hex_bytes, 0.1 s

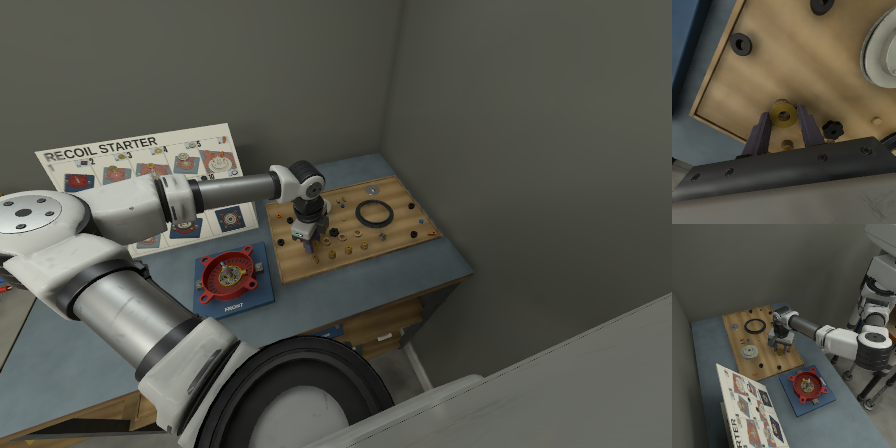R -65 540 389, -1 100 1, 36 -1 93, 37. Base. Camera 571, 0 76 65, 100 0 0

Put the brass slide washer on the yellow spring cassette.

83B7C5751800800800C67800800800
